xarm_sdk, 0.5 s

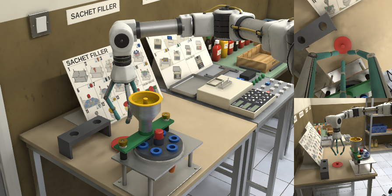R 544 -413 125, -1 0 -100, -100 -2 1, 35, tips 0 -24 199, 21 12 200, -21 12 199. Base. Camera 262 724 776, 16 -88 -44, -98 -17 -1
arm.set_servo_cartesian([544.2, -413.4, 124.9, 179.4, 0.2, -88.7])
arm.set_gripper_position(170)
arm.move_thumb(0.0, -23.8, 199.3)
arm.move_index(20.9, 11.7, 199.7)
arm.move_middle(-20.9, 11.9, 199.1)
base.move(0.0, 0.0, 0.0)

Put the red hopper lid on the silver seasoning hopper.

arm.set_servo_cartesian([551.3, -421.7, 48.0, 179.8, 0.1, -88.7])
arm.move_index(20.9, 11.8, 199.7)
arm.move_middle(-21.0, 11.9, 199.0)
base.move(0.0, -0.1, 0.0)
